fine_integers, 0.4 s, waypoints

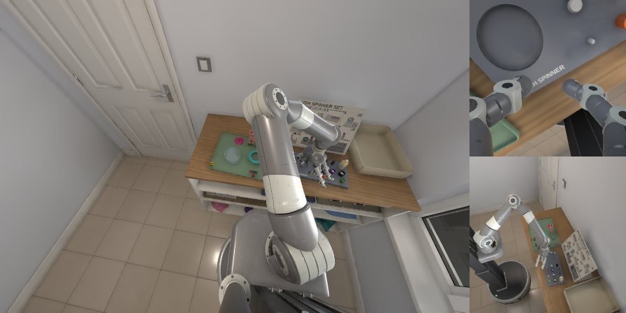R 508 -185 943, -2 -4 -100, -69 -72 5, 34, tips 0 -30 176, 30 122 159, 0 28 178, -30 124 157. Base. Camera 11 165 1724, 56 7 -83, 13 -99 0
50788,-18507,94347,28668,-11601,-87,3432,0,-3002,17602,3034,12221,15926,0,2760,17799,-3035,12448,15725,0,0,0

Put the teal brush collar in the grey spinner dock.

52618,-3210,93256,29070,-10870,-189,3440,0,-3053,17596,3034,12511,15641,0,2747,17790,-3034,12360,15737,4,1,0
